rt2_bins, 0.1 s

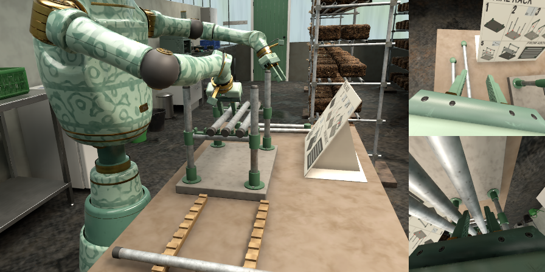R 409 127 206, 0 53 -85, -100 0 0, 33. L 561 537 265, 56 -15 -81, -26 -97 0, 44. Base. Camera 662 -987 483, -28 91 -30, 96 28 -4

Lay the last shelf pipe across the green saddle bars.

0 131 123 142 127 127 130 178 128 128 128 128 128 128 152 128 128 128
